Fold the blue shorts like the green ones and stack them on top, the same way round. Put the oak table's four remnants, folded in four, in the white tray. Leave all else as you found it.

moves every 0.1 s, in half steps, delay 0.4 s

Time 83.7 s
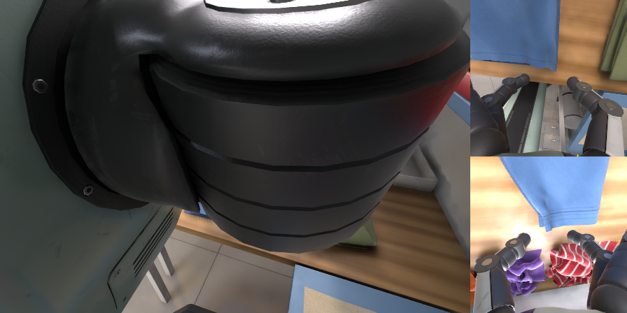C535 R505597419487599507407485533054t500464645i523603629m500535647r477603629e548498352 L500598343492600496594506466055t500537645i523398629m500464646r477397629e449495379

R415466523500500489500 L448478541
R411472524503500489500e393488526 L445482544503500497500
R421480523503500492500e398492520 L451488538503500497500
R441488517501500493500 L462494527501500496500
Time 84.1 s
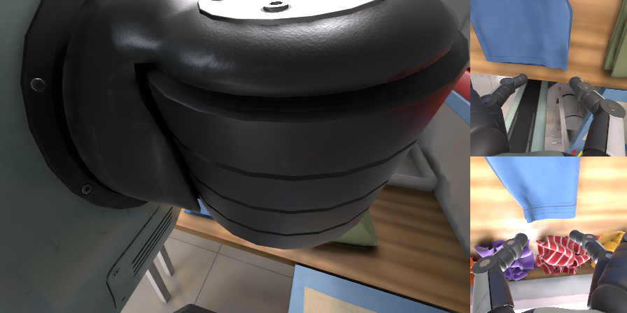C535 R493587422495600507406493533059t500461645i523603629m500537647r477603629e537492356 L493590349497600498594503466059t500539645i523398629m500463646r477397629e440489384

R469494509 L480498514
R492498500
L503500497501500501500
hold
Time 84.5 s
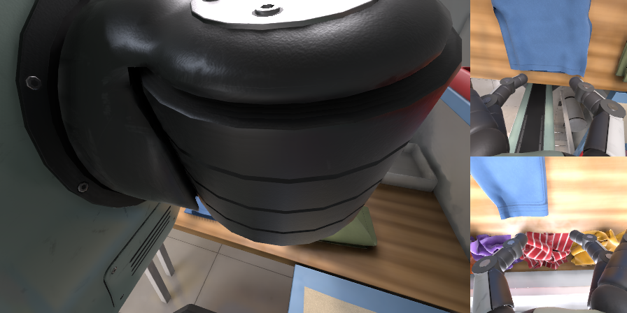C535 R476582428502600508406500533059t500461645i523603629m500537647r477603629e516489361 L482587357500600500594500466059t500539645i523398629m500463646r477397629e427485391

hold
hold
B500503495
B498513481
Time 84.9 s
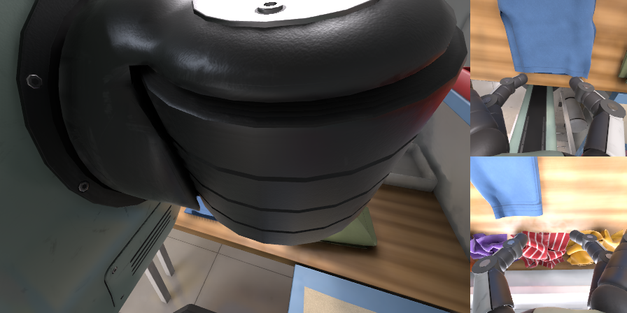C535 R474582429503600508406500533059t500461645i523603629m500537647r477603629e510490362 L481587359500600500594500466059t500539645i523398629m500463646r477397629e423485392

B496526463
B495534451
B495535449
B496529458
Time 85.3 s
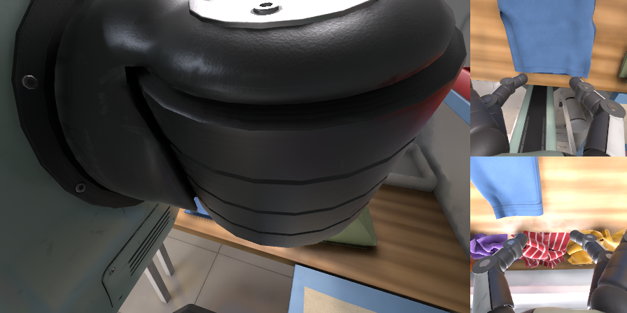C535 R475582428503600508406500534059t500461645i523603629m500537647r477603629e510490362 L481587359500600500594500465059t500539645i523398629m500463646r477397629e423485392

B497519473
hold
B500500498
B501500498
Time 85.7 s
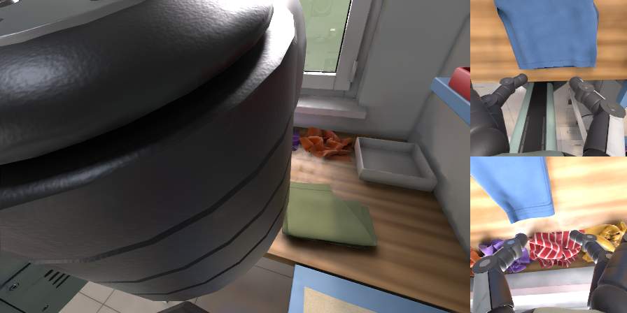C535 R481582425505600508412501547059t500461645i523603629m500537647r477603629e508490355 L477587355500600500588500453059t500539645i523398629m500463646r477397629e426485397

B500502496
B499503495
B499505494
B499506493
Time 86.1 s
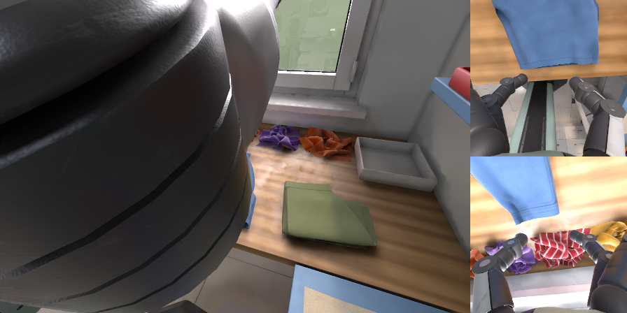C535 R483582425504600507413500550059t500461645i523603629m500537647r477603629e506490352 L477587354500600500586500450059t500539645i523398629m500463646r477397629e427485398

B499506491
B499507490
B499508489
B499508488
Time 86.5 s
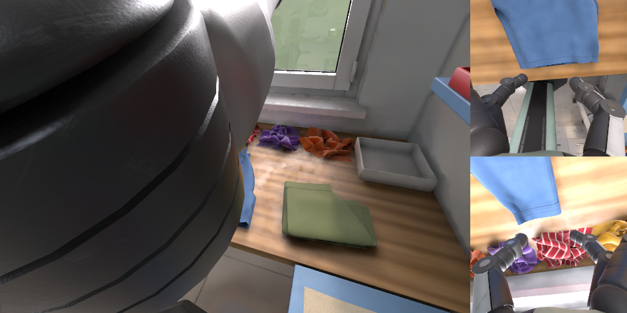C535 R484582424505600507414500551059t500461645i523603629m500537647r477603629e506490352 L477587354500600500586500448059t500539645i523398629m500463646r477397629e427485399

B498508488
B498509487
B498510486
B499510485
